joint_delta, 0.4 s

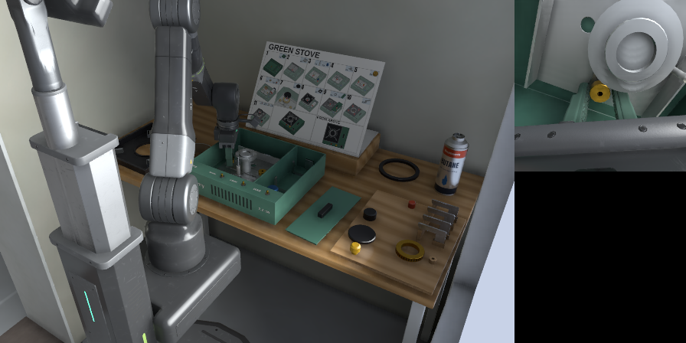R joints -24 33 104 0 43 88, 454 105 39, 0 0 -100, -89 -45 0, 28. Torso joints 374. Base. Camera -581 -654 829, 71 45 -55, 53 -85 -1

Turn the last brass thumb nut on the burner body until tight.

R500500500504500426492
